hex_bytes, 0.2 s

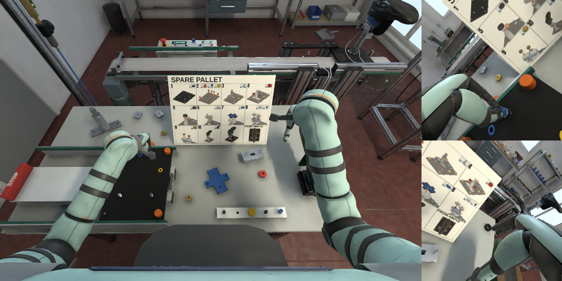R 251 477 384, 0 100 0, 34 -1 94, 81, tips 13 -10 103, 18 89 104, 3 90 105. L -241 618 382, 0 100 1, 0 1 -100, 0, tips 13 -31 104, 14 -44 104, 5 -37 58. Base. Head 0 54. Camera 718, 0 82 57, 100 0 0

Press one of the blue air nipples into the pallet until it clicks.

8038048028008008000008008008008008008008008008008007FB76C8027FE80EFF1800800800800800800800800800800800800800800
